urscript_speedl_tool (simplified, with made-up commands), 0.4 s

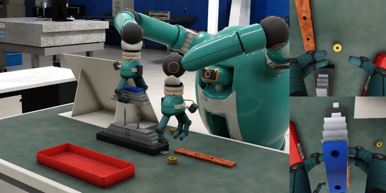R -45 347 1503, -2 100 1, 65 0 76, 29, tips 0 -25 130, 12 21 131, -12 21 131. L 89 428 1323, -1 100 -1, -65 -1 -76, 47, tips 0 33 129, 12 -31 131, -12 -31 131. Base. Camera 499, 0 21 98, 100 -1 0

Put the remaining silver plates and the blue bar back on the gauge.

right: speedl(in_tool([-0.011, 0.000, 0.040, 0.00, 0.00, 0.00]), a=5)
right: rq_move(226)
right: set_thumb([0.000, 0.000, 0.000])
right: set_index([0.000, 0.000, 0.000])
right: set_middle([0.000, 0.000, 0.000])
left: speedl(in_tool([0.003, 0.000, 0.003, 0.00, 0.00, 0.00]), a=5)
left: rq_move(160)
left: set_thumb([0.000, 0.000, 0.000])
left: set_index([0.000, 0.000, 0.000])
left: set_middle([0.000, 0.000, 0.000])
set_base([0.000, 0.000, 0.000])
